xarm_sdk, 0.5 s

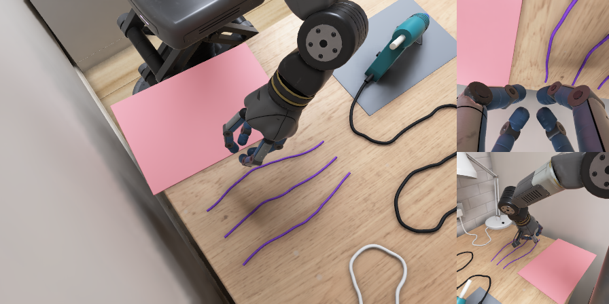R 147 457 974, 52 2 -86, 50 80 32, 19, tips 0 -18 121, 14 0 121, 0 15 121, -14 0 121. Camera 271 598 1515, -18 -26 -95, -82 57 0
arm.set_servo_cartesian([147.1, 457.1, 973.5, 159.6, 24.0, 139.3])
arm.set_gripper_position(131)
arm.move_thumb(0.0, -18.1, 121.3)
arm.move_index(14.3, 0.0, 120.6)
arm.move_middle(0.0, 14.6, 120.8)
arm.move_ring(-14.3, 0.0, 120.6)

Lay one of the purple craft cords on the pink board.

arm.set_servo_cartesian([143.6, 473.2, 935.1, 151.2, 26.8, 126.8])
arm.set_gripper_position(214)
arm.move_thumb(0.0, -22.8, 123.2)
arm.move_index(22.5, 0.0, 123.6)
arm.move_middle(0.0, 22.5, 123.6)
arm.move_ring(-22.5, 0.0, 123.6)
